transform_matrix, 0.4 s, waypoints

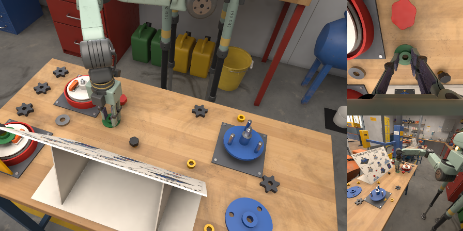R 680 -223 23, 0 0 -100, 17 99 0, 28. Camera 1168 23 680, -63 -6 -78, -15 99 5
matrix: -0.985 0.172 0.001 0.680 0.172 0.985 0.001 -0.223 -0.001 0.001 -1.000 0.023; gripper: 0.028

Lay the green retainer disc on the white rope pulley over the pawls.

matrix: -0.946 0.297 0.132 0.669 0.290 0.955 -0.070 -0.238 -0.147 -0.028 -0.989 0.087; gripper: 0.000
